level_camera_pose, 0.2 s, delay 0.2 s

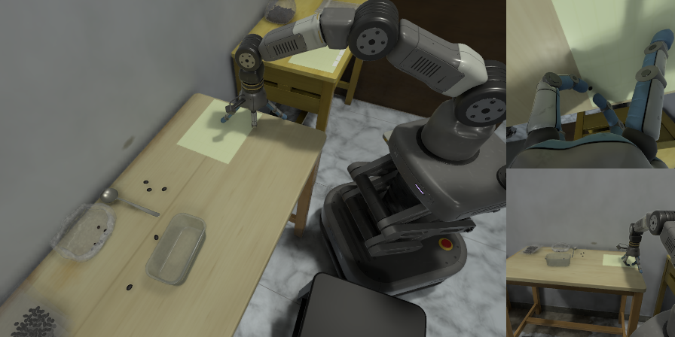R -37 635 637, -3 100 0, -4 0 100, 15, tips 0 -14 111, 92 0 112, 0 14 111, -93 0 112. Camera 642, -5 81 58, 100 6 0
R491659409497600500496500600015t500500500i500500500m500500500r500500500

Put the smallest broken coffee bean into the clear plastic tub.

R491661409496600500500500600015i504500496r497500497
